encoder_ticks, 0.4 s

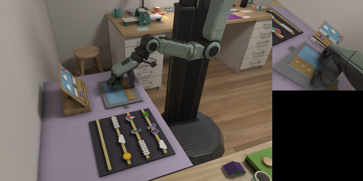R joints 84 -1 110 -2 -64 2, 148 -513 3, 1 -14 -99, 7 -99 14, 25, tips 22 26 127, 22 87 130, 8 53 89, -13 49 80. Torso joints 655. Base. Camera 940 -638 577, -78 20 -59, 25 97 -1
3002,2036,3303,2026,1315,2076,25,22,26,127,22,87,130,8,53,89,-13,49,80,655,0,0,2048

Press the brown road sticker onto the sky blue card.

2953,2040,3314,1988,1300,2125,27,23,24,130,22,88,130,8,53,89,-13,49,80,654,0,0,2048
